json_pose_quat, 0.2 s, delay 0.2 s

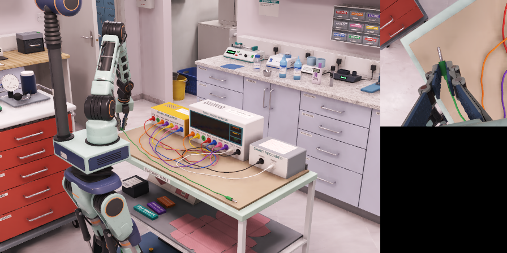R 378 363 105, 9 34 -94, 96 -29 -1, 12. Base. Camera -983 -1633 1036, 64 68 -36, 73 -69 0
{"arm": {"position": [0.378, 0.363, 0.105], "rotation": [0.110, -0.792, -0.584, -0.138], "gripper": 0.012}, "base": [0.000, 0.000, 0.000]}

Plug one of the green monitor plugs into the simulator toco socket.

{"arm": {"position": [0.449, 0.376, 0.113], "rotation": [0.073, -0.915, -0.363, -0.159], "gripper": 0.000}}
